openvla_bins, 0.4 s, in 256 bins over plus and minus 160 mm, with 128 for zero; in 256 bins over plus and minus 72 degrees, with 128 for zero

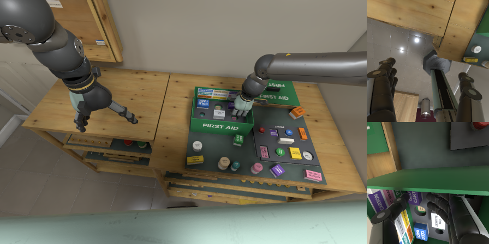R 260 -59 796, 2 33 94, -12 94 -32, 34, tips 0 -49 146, 23 3 143, 0 3 144, -23 4 144. L -226 -3 490, 0 55 83, 100 -4 2, 126, tips 0 76 145, 23 -74 147, 0 -74 147, -23 -74 147. Base. Camera 1549, 0 -55 -83

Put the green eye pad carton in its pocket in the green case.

128 129 127 128 128 128 70 128 129 127 128 129 129 128 129 129 128 129 129 128 128 128 128 128 128 255 128 128 128 128 128 128 128 128 128 128 128 128 128 128 128
